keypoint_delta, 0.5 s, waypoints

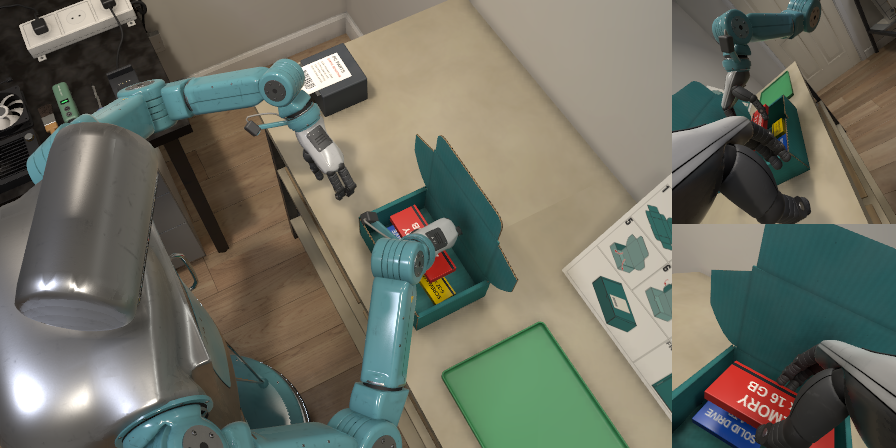R 101 1102 532, -15 94 31, 90 0 44, 50, tips 15 12 125, 21 77 126, 4 78 125. L -74 1096 657, 7 99 -8, -67 11 73, 48, tips 15 -16 124, 21 -78 125, 4 -78 125. Base. Camera 1209, -5 89 46, 100 6 0

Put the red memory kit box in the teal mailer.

R500554500513500506486499493t501513499i499492499m500496499 L500500500498500503504499497t500500500i499499501m500499501 B500500500
